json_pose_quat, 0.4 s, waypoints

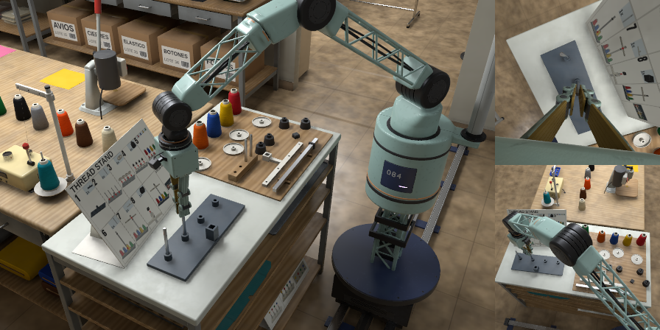R 841 -495 144, -1 0 -100, -47 -88 0, 8. Camera 1784 256 1155, -71 -40 -58, -48 88 0
{"arm": {"position": [0.841, -0.495, 0.144], "rotation": [0.000, 0.970, -0.244, -0.003], "gripper": 0.008}}

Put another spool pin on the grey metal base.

{"arm": {"position": [0.842, -0.495, 0.128], "gripper": 0.000}}
